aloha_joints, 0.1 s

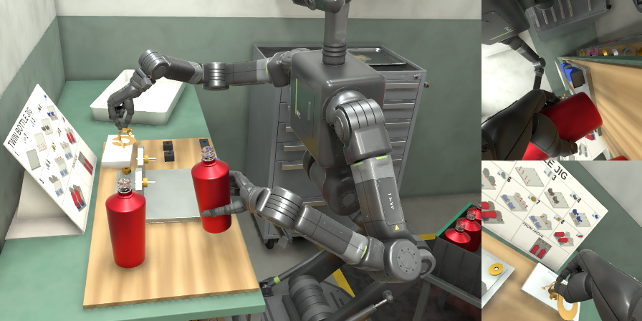R joints 69 43 -52 95 46 -84 43, 594 -251 137, 0 0 -100, 100 -8 0, 0, tips 15 39 124, 16 53 126, 6 44 72, -10 41 64, -21 39 58. L joints -7 38 21 129 102 -69 -121, 383 224 135, 84 -39 -37, 40 92 -5, 69, tips 16 -2 124, 21 -86 125, 5 -86 126, -12 -86 122, -27 -92 107. Torso joints 248. Base. Camera 554 1194 762, -21 -86 -46, -98 21 5
[-0.117, 0.655, 0.374, 2.254, 1.787, -1.196, -2.109, 0.72, 0.016, -0.002, 0.124, 0.021, -0.086, 0.125, 0.005, -0.086, 0.126, -0.012, -0.086, 0.122, -0.027, -0.092, 0.107, 1.213, 0.756, -0.908, 1.658, 0.806, -1.465, 0.759, 0.00, 0.015, 0.039, 0.124, 0.016, 0.053, 0.126, 0.006, 0.044, 0.072, -0.010, 0.041, 0.064, -0.021, 0.039, 0.058, 0.248, 0.000, 0.000, 0.000]

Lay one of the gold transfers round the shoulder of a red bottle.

[-0.209, 0.572, 0.414, 2.231, 1.762, -1.185, -2.308, 0.57, 0.015, -0.061, 0.109, 0.021, -0.057, 0.120, 0.005, -0.070, 0.123, -0.011, -0.077, 0.121, -0.028, -0.090, 0.108, 1.212, 0.756, -0.908, 1.659, 0.805, -1.465, 0.760, 0.00, 0.015, 0.039, 0.124, 0.016, 0.052, 0.125, 0.006, 0.044, 0.072, -0.010, 0.041, 0.064, -0.021, 0.039, 0.058, 0.248, 0.000, 0.000, 0.000]
